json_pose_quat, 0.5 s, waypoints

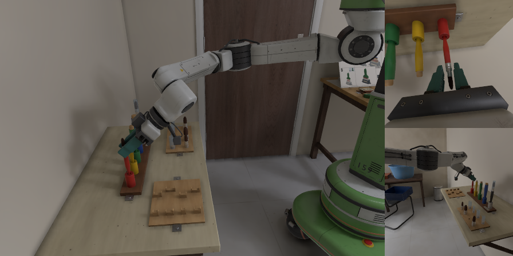R 1067 -160 148, 74 -23 -63, 29 96 -1, 26. Camera 1158 489 526, -39 -80 -46, -89 46 -4
{"arm": {"position": [1.067, -0.160, 0.148], "rotation": [0.425, 0.129, 0.893, -0.067], "gripper": 0.026}}

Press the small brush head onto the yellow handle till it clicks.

{"arm": {"position": [0.988, -0.171, 0.152], "rotation": [0.425, 0.131, 0.893, -0.067], "gripper": 0.030}}
